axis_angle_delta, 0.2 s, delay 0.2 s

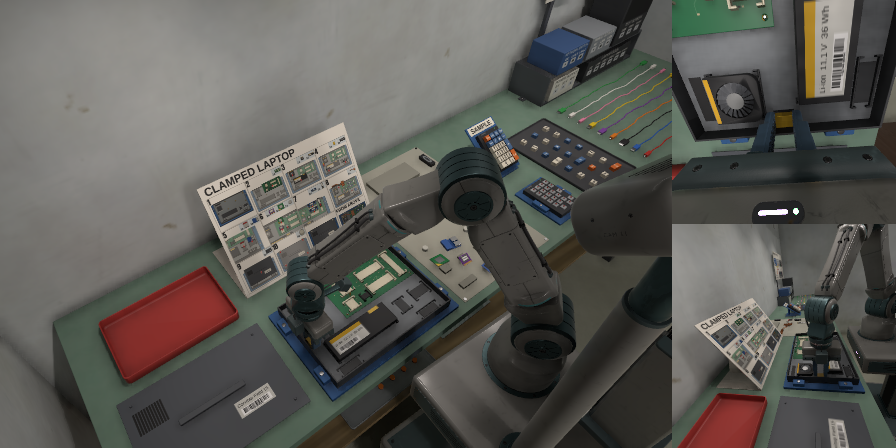R 353 358 39, 0 0 -100, -100 -5 0, 21. Base. Camera -131 597 986, 58 -37 -73, -56 -83 -2

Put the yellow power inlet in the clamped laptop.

position: 0.0 0.0 -1.1; rotation: -0.49 0.87 -0.03 0.2; gripper: 0.0
base: 0.0 0.0 0.0
